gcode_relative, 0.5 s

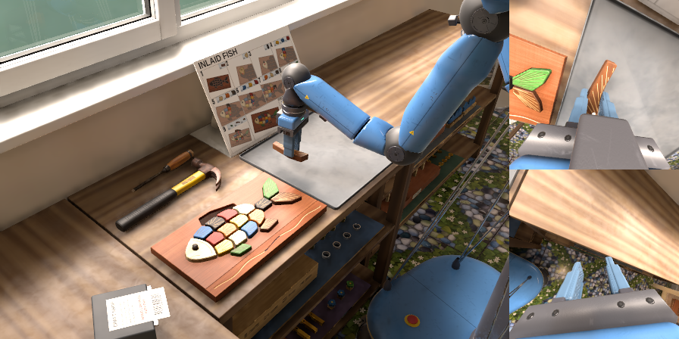R 442 -292 200, 47 -10 -87, 64 -65 42, 42. L 467 364 76, 0 0 -100, 41 -91 0, 25. Base. Camera -441 1143 876, 66 -47 -59, -58 -82 1

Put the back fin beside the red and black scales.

T2 G91 G1 X-20.1 Y109.0 Z-0.9 A0.1 B-0.2 C-37.6 S19.5
